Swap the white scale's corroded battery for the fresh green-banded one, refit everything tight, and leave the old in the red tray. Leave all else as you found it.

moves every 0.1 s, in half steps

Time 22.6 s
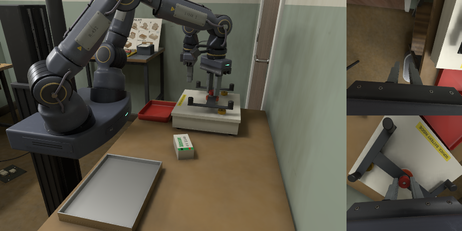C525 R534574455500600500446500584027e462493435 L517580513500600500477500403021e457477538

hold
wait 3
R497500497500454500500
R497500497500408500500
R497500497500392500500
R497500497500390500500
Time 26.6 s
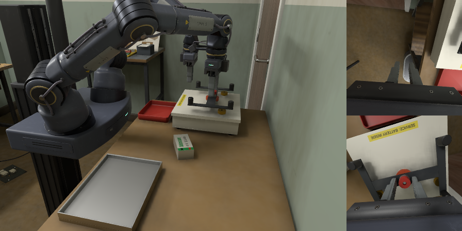C525 R534574454500600500549500587037e473507405 L517580512500600500477500403021e457477538

R498498499500610500500
R497498500500610500500e495490512
R497498500500610500500
R498500499500612500500
R498500499500612500500
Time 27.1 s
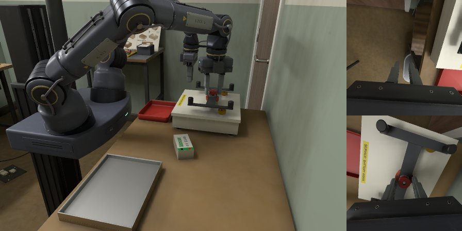C525 R534574454500600500600500503037e471503409 L517580513500600500477500403021e457477538

R498498499500610500500
R497498500500614500500
R498498499500612500500
R497498497500610500500
R498498499500610500500
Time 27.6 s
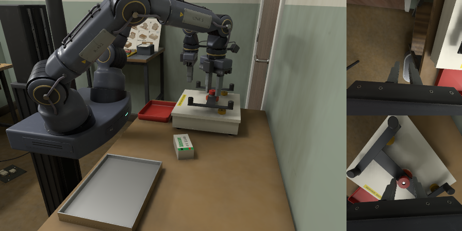C525 R534574454500600500552500415037e469498414 L517580513500600500477500403021e457477538

R497498500500610500500
R497498500500610500500e494494516
R496498499500612500500
R497500497500610500500
R498500499500612500500
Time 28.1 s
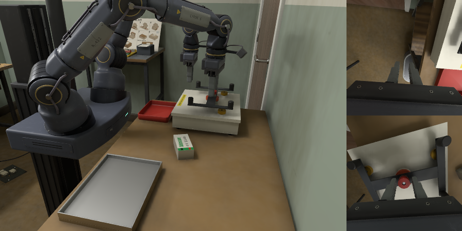C525 R534574454500600500453500412037e466496420 L517580513500600500477500403021e457477538

R498500499500610500500
R498498499500612500500
R497498500500612500500
R497498500500610500500
R498500499500608500500
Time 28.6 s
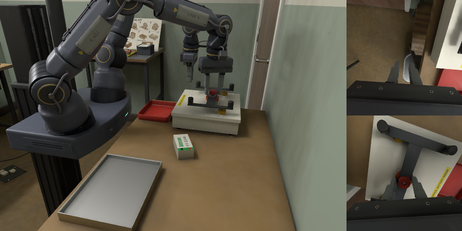C525 R534574455500600500400500496037e464493427 L517580513500600500477500403021e457477538

R498500499498610499500
R497498497498612499500
R496498499500612500500e495498522
R498498499500604500463
R498498499500566500500
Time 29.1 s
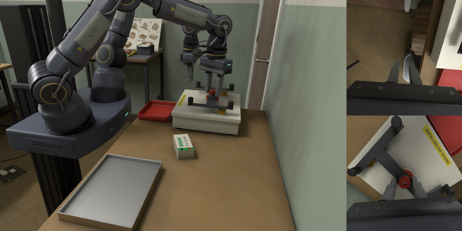C525 R534574454500600500436500577037e462493434 L517580513500600500477500403021e457477538

R497500500500526500500
R497500497500506500500
hold
hold
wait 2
R497500497500454500500
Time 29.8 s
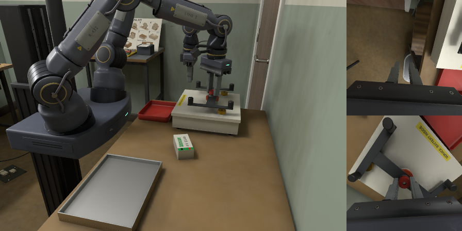C525 R534574455500600500443500582026e462493435 L517580513500600500477500403021e457477538

R497500497500408500500
R497500497500388500500
R497500497500390500500
R497500497500390500500
R497500497501388498500
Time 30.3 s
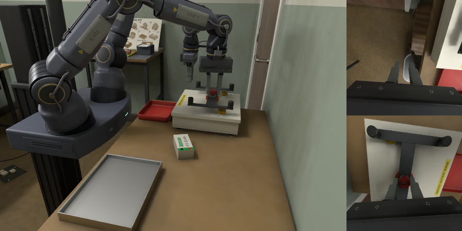C525 R534574455500600500400500493026e464493428 L517580513500600500477500403021e457477538

R498500496501390498500
R498500496500388500500
R498500496500386500500
R500498497500390500500e514512470
R500498497500388500500
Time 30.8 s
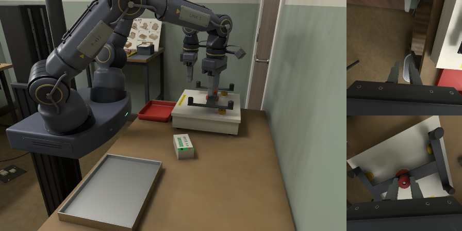C525 R534574455500600500455500411026e466495421 L517580513500600500477500403021e457477538

R500498497500388500500
R500498497500388500500
R500498497500390500500
R498498499501388498500
R498498499501390498500
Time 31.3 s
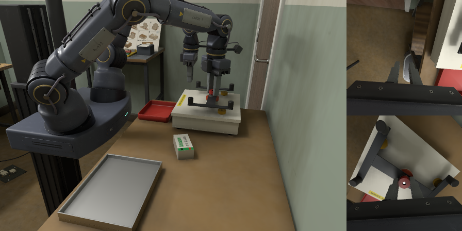C525 R534574455500600500545500411026e468498415 L517580513500600500477500403021e457477538

R498498499500386500500
R498498499500388500500
R498498499501388498500
R498498499501388498500e512520476
R498498499500390500500
